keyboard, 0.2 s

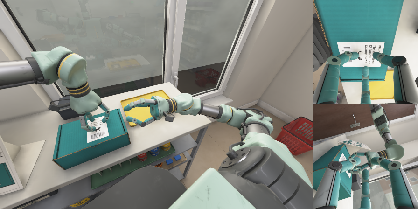R -97 295 305, -92 -16 -37, -15 -71 68, 30, tips 0 -23 147, 19 11 146, -20 12 146. L -244 367 319, -1 100 3, -82 -2 57, 40, tips 0 28 146, 24 -14 147, -24 -14 146. Base. Camera 1288, 0 65 76, 100 0 0

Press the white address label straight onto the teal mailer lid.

L> f5
